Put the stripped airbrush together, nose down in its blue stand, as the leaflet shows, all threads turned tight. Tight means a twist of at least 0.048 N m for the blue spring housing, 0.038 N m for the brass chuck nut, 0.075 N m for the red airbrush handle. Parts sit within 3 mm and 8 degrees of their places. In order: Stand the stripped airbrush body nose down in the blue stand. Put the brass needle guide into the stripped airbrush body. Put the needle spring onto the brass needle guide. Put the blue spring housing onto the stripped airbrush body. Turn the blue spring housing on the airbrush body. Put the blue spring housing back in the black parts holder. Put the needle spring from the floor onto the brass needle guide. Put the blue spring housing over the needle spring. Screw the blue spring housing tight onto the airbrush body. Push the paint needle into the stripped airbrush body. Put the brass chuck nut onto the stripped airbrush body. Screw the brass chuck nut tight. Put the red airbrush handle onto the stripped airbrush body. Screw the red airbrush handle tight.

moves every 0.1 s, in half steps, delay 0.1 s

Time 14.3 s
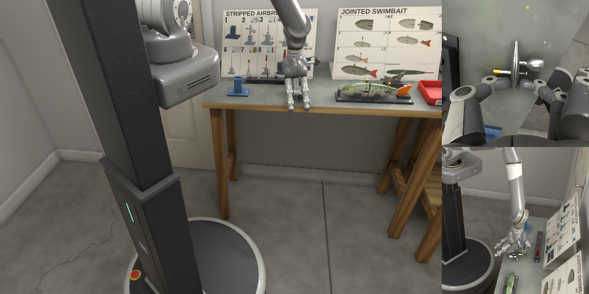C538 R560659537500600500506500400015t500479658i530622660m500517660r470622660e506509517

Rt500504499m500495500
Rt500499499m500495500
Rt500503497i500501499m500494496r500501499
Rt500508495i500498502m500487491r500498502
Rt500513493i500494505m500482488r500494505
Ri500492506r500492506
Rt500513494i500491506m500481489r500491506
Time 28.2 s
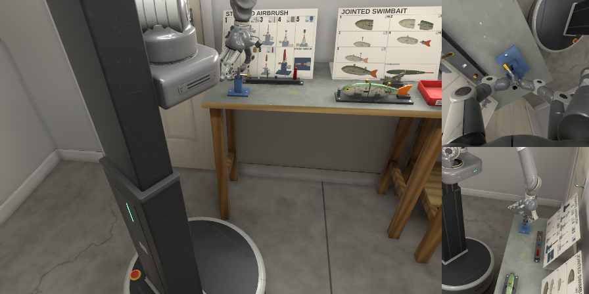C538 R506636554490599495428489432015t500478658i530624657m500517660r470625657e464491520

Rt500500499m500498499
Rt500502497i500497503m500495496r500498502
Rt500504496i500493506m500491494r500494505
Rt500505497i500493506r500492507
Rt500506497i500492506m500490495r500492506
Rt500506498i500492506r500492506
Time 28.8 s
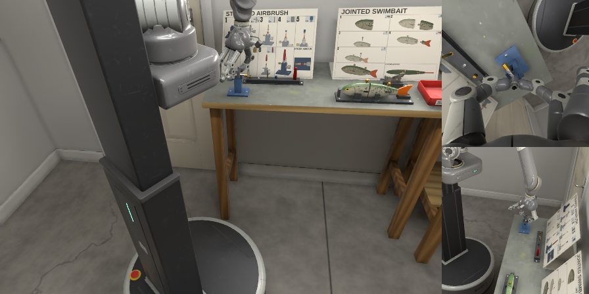C538 R506636554490599495428489432011t500480657i530619662m500514660r470620661e464491520

Ri500492506r500492506
Ri500492505r500492505
Ri500492505r500492505
Ri500492505
Ri500492505r500494503
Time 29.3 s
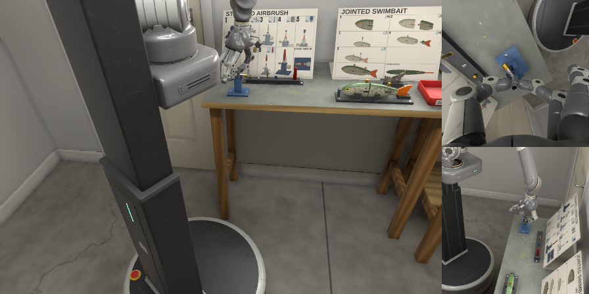C538 R506636554490599495428489432010t500480658i530607670m500514660r470607671e464491520

R502498500i500492504r500494503
hold
Rr500495502
R502498500i500497501r500495502
hold
hold
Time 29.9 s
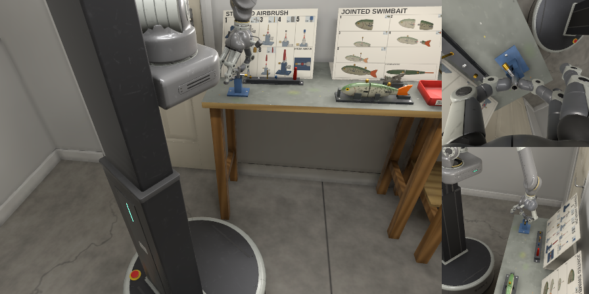C538 R506636554490599495428489432010t500481658i530595676m500514660r470596675e464491520

R502496500500500498500
R500492500501500496500
R498488500503502494500
R496484497505502491500
R496484497506494489500
R496484497504480490500
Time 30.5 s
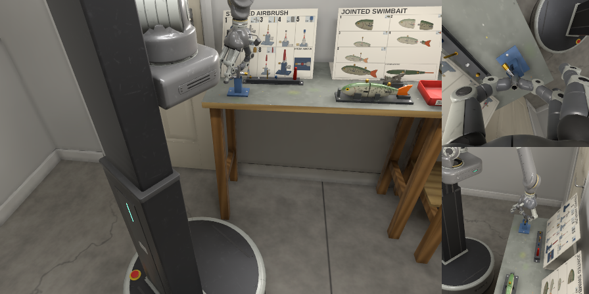C538 R506634554494600498427494432010t500480658i530595676m500514660r470596676e460488519

R498488500503462492500
R498494500503442496500
R500498500500424498500
R502498498500412500500
R500498498500406500500
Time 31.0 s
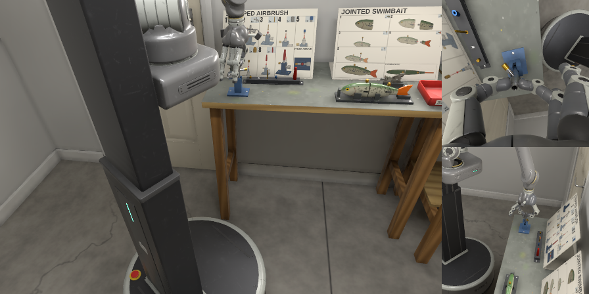C538 R506632554501600500463500407010t500480658i530595676m500514660r470596676e462483515

R502498498500404500500
R502500500500408502500
R502500500500412502500
R502498500502412500500
R500498500502408502500
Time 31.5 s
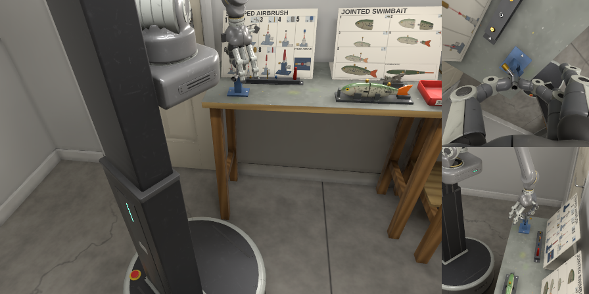C538 R506632554500600500550500414010t500480658i530595676m500514660r470596676e473480511

R500500500500406502500e547496483
R502500500500404500500
R502498500500408500500
R500498500500412500500
R500500500500412502500
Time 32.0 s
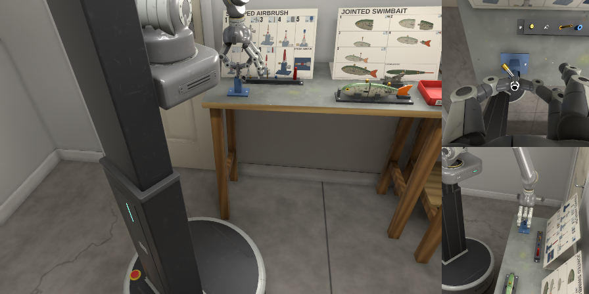C538 R506632554500600500599500487010t500480658i530595676m500514660r470596676e484478507

R500500500500412502500
R500498500500424500500
R500498502500442500500
R500500502500464500500
R502500500500482500500
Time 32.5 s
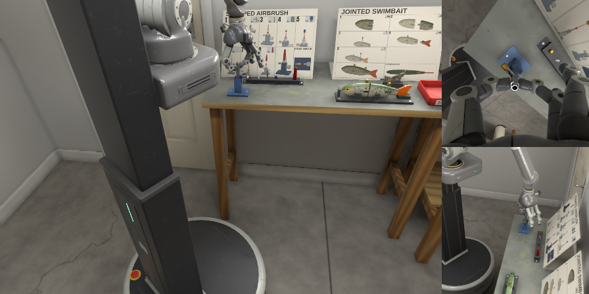C538 R506632554500600500581500558010t500480658i530595676m500514660r470596676e492479504

R500498500500492500500
R498498500500496500500
hold
hold
hold
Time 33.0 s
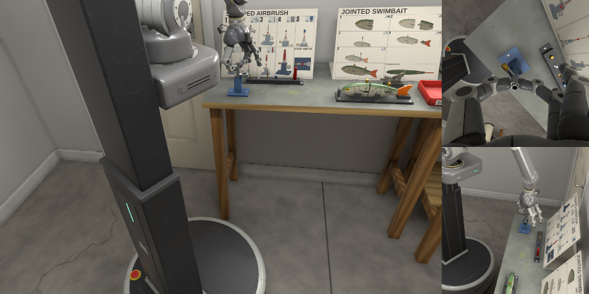C538 R506632554500600500575500566010t500480658i530595676m500514660r470596676e493479503

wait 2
R500502498
hold
R500506498502502498500
R502510498
R500516498500502498500
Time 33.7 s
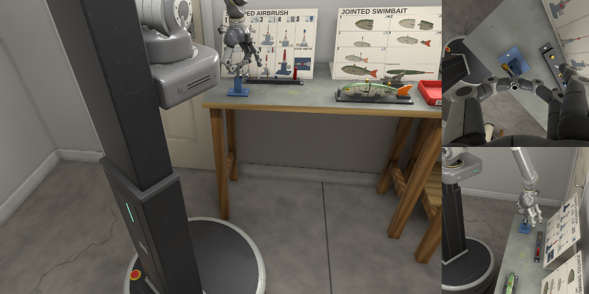C538 R507632554500600501576499565010t500480658i530595676m500514660r470596676e493479504

R500520500500502498500
R498522500
R500522500
R502520500
R502516500
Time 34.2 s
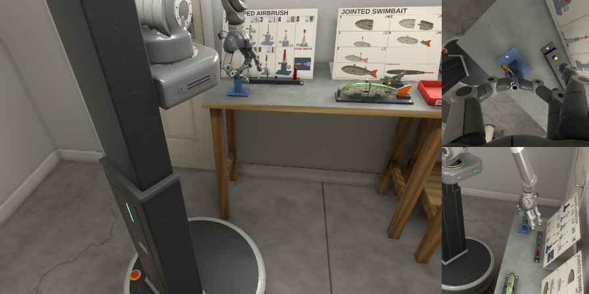C538 R506638554501600501576498565010t500480658i530595676m500514660r470596676e493482507

R500512500
R500508500
hold
hold
hold
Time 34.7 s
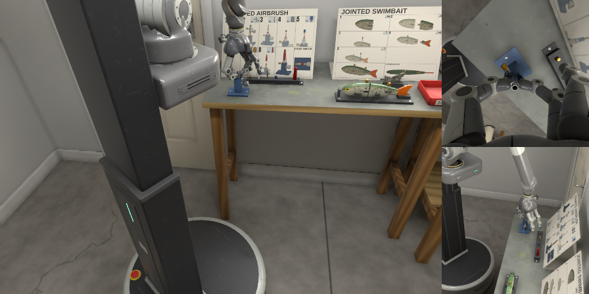C538 R507641554501600501576498565010t500480658i530595676m500514660r470596676e493485509

Rt500502499m500495497
Rt500499500m500499500
Rt500498500m500501500
R500502500t500497500m500503500
Rt500497500m500504500
Rt500493500i500509496m500510500r500508496
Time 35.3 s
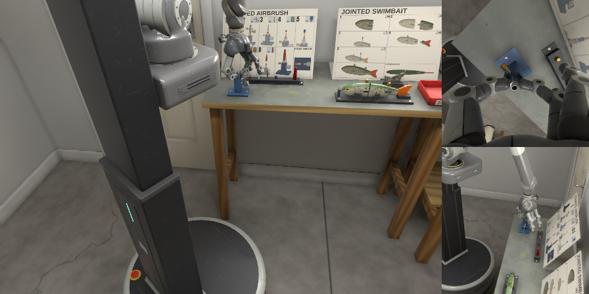C538 R507641554501600501576498565015t500478658i530595676m500516660r470596676e493485509

Ri500517491r500518490
Rt500496500i500517490r500520488
Rt500499500i500516489r500518488
Ri500514489r500512491
Ri500511492r500507494
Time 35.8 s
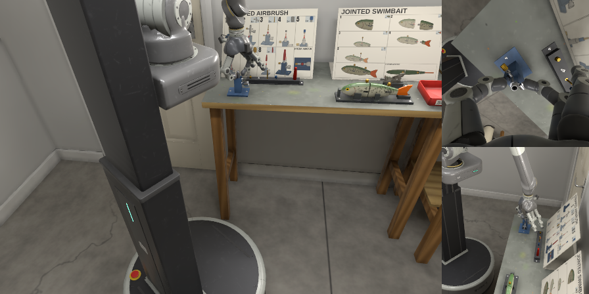C538 R507641554501600501576498565030t500472658i530615664m500525661r470619662e493485509

Ri500507495r500503497
Rr500503497
Rr500505496
Ri500501499
Rr500503497
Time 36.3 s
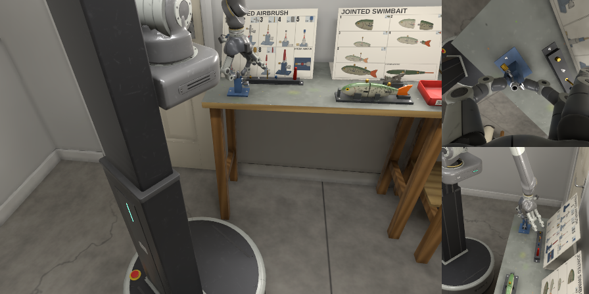C538 R507641554501600501576498565030t500472658i530623659m500526661r470623659e493485509

hold
R500496500
R500488500
R502478500500502500500
R504466501500506500500
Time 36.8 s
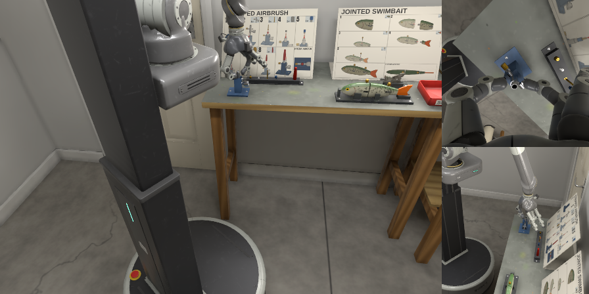C538 R507640554501600501576498564030t500472658i530623658m500526661r470625657e493484508

R511456506500518498500t500505500m500494499
R524450514500536498500
R537448524502556498500
R548452528500572498500t500503500m500496500e486488496
R554462533500584498500t500503500e484502510
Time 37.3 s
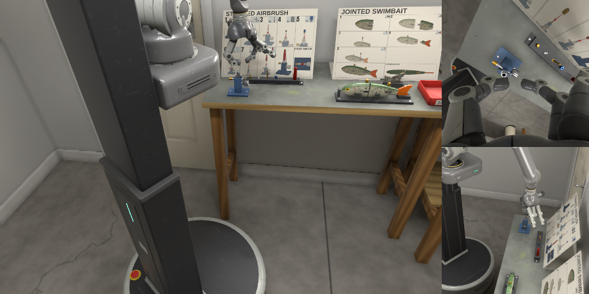C538 R513627558503600501594496534020t500477658i530623658m500520660r470625657e489477504

R557474537501590496500t500498500i500501499m500499500e482516524
R561500538499594496500t500501499i500500499m500496499r500498502
R563530538499594496500t500502500i500501498m500499500r500501500
R559552536499590496500t500502499i500502498m500497499r500499501
R556562533499582496500t500502500i500503497m500502500r500500499
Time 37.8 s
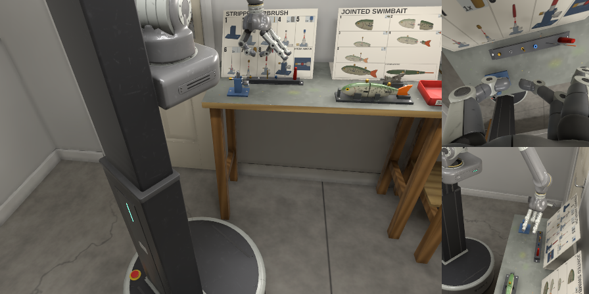C538 R530627567505600496586494449015t500478658i530620661m500517660r470625657e486485512

R546560527499570496500i500503497
R535550522499554496500m500502501r500504497
R522536514501534496500i500503497
R511522506502516498500i500503497r500504496
R506512501i500503497r500501499
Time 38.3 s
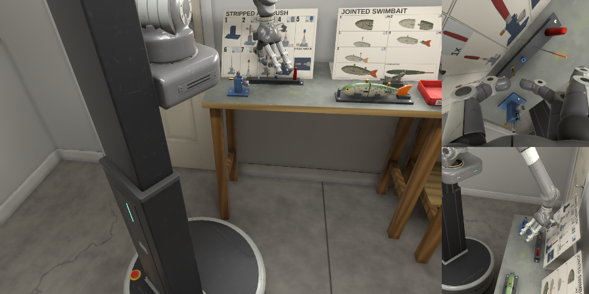C538 R539640574504600492548491413015t500479658i530618663m500518660r470624657e488505523

R502506500
R500502500500500500500
hold
Ri500506495
hold
